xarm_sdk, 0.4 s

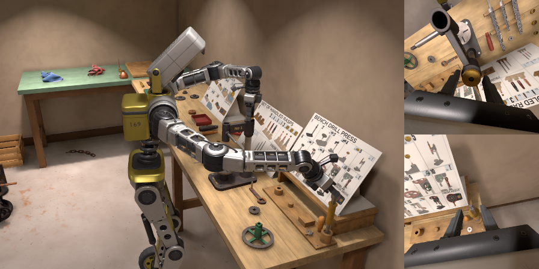R 638 -508 256, 69 15 -71, 21 -98 1, 40. L 460 -4 343, 0 0 -100, 48 88 0, 51. Base. Camera 14 -1520 1005, 13 89 -44, 99 -14 1
right.set_servo_cartesian([638.5, -507.6, 256.0, 179.6, -45.1, 12.6])
right.set_gripper_position(308)
left.set_servo_cartesian([460.2, -4.1, 342.5, 180.0, 0.0, 151.6])
left.set_gripper_position(394)
base.move(0.0, 0.0, 0.0)

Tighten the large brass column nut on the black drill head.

right.set_servo_cartesian([638.6, -507.4, 256.0, 179.6, -45.1, 12.6])
left.set_servo_cartesian([459.9, -4.1, 342.3, 180.3, 0.1, 205.3])
base.move(-0.1, 0.0, 0.0)
